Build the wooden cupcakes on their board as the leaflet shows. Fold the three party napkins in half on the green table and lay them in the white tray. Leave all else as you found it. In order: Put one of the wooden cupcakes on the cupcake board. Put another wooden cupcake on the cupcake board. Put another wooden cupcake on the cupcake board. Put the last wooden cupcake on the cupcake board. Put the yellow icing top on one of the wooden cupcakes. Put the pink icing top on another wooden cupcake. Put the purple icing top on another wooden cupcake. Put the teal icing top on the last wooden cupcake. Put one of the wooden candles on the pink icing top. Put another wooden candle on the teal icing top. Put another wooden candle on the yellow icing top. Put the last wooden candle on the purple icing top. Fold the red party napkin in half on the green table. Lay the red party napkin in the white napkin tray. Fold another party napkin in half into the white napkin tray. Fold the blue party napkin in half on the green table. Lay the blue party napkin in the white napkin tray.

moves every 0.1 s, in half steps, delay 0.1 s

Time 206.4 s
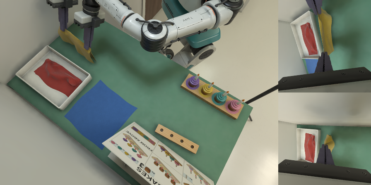C568 R409676403471589465557545569002e465621492 L442676376471589465557545569002e516621349

hold
hold
hold
hold
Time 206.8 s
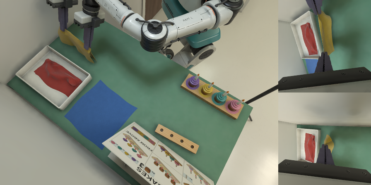C568 R409676403471589465557545569002e465621492 L442676376471589465557545569002e516621349

hold
hold
hold
hold
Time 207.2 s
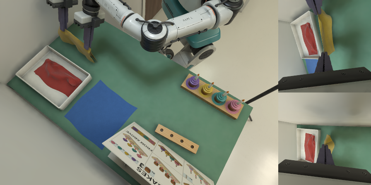C568 R409676403471589465557545569002e465621492 L442676376471589465557545569002e516621349

hold
hold
hold
hold
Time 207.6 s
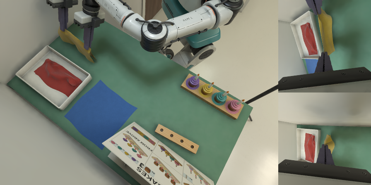C568 R409676403471589465557545569002e465621492 L442676376471589465557545569002e516621349

hold
hold
hold
R501502502 L501502502
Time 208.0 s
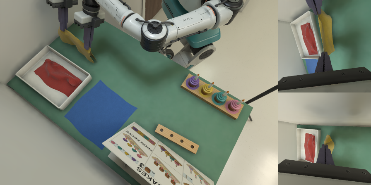C568 R409676403471589465557545569002e465621492 L442676376471589465557545569002e516621349

R504504502501502502500 L504502502501502502500
R508506507 L506504505504502502500
R510506510502502503500 L512506509
R514508515504502502500 L515510513506502501500
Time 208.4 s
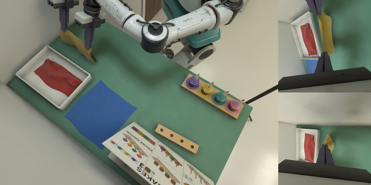C568 R410676404471589466557545569002e465621493 L443676377470589466557545568002e517621347

R519510518507502499500 L518510516507502499500
R523510523510502500500 L524510522509502498500
R527508527512502499500 L528510526510502500500
R529508531513502497500 L528510529512502499500
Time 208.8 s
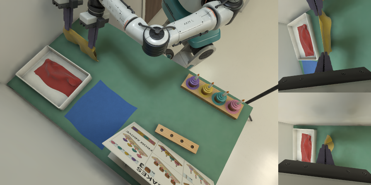C568 R413678407469590470558543569002e465621496 L446678380470591470558542570002e518623345

R529510531515502496500 L529510531513502495500
R529514531513502495500 L529512531515502493500
R528518529513502495500 L531518529513502495500
R527522527513502495500 L528522529513502495500
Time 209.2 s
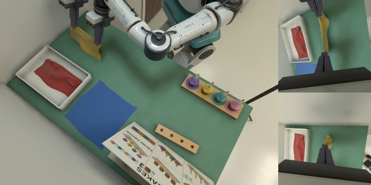C568 R420681415471594480560534573002e465620499 L453681387472594481560533573002e520626342

R525526526515502493500 L527526527513502495500
R524530524513502495500 L524528524512502493500
R523532523511500494500 L522532521511500494500e507516492
R519536521508500494500 L518534519509500495500
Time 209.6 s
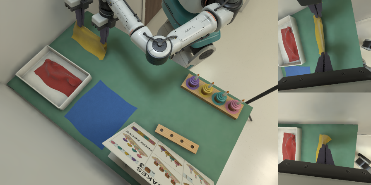C568 R426686420475596491562524575002e465620499 L459686393475596491562523575002e521631340

R515538516506500495500 L515538516508500494500
R510538513508500497500 L513540513506500495500
R509538511505500496500 L510538510503500498500
R508534507503500498500 L508534507503500498500
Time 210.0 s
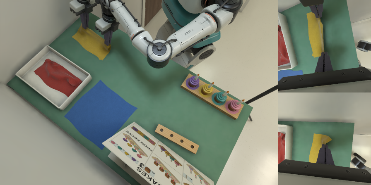C568 R430694424478598496563517576002e465623499 L462694397479598496563516576002e522635340

R504530505503500498500 L504528505
R502524503 L501524502502500499500
R501518502 L501518502
R501512502 L501512502
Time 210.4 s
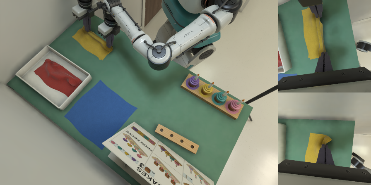C568 R431701425480598498563514576002e465626498 L463701398480598498563514576002e523639340

R500508500 L501508502
L501506502502500499500
hold
hold
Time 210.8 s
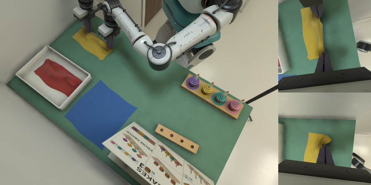C568 R431703425480598498563515576002e465627498 L464702398480598498563514576002e523640340

R499498498502500499500 L499502498
R495492497 L498498497
R491484492500500500500 L494488492500500500500
R487476487498502501500 L490478487498500501500
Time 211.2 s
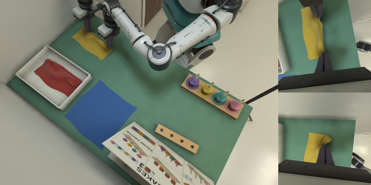C568 R431702425481598498563514576002e465627498 L463702398481598498563514576002e523640340

R484466482497502502500 L484466482497500502500
R483460478497500502500 L479460476495502504500
R479456476495500504500 L476456473495502504500
R476454473495502506500 L475452471494500505500
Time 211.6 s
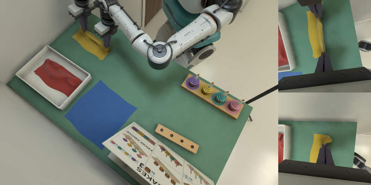C568 R427695421479598497564516575002e465624495 L460695394479598496564517575002e523636339

R475452474493502508500 L475452471494502505500
R475450474492502506500 L475452471492504506500
R478450479492504506500 L475450474492502506500e497466500
R481448482493504508500 L476448478491502507500e495464504
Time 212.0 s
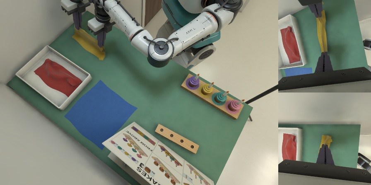C568 R422685415475597492564522574002e465620491 L454685388475597492564522573002e522630339

R483446488492504509500 L479446483491504507500e497468502
R485444491492504509500e501488504 L483444488492504509500e498468501
R488450494492502506500e502476506 L487448490493504508500
R491452495492502506500 L489452493492504506500
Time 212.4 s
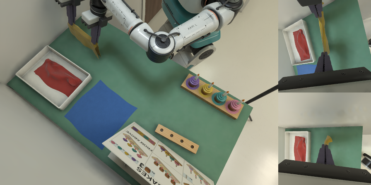C568 R418673412469594487564530570002e465616491 L450673384469594487564531570002e522623339

R493458498495504506500 L491460495494502505500
R497470500497502505500 L493470498495502504500
R497480500497500502500 L495478497
R497488500 L499486498498500501500
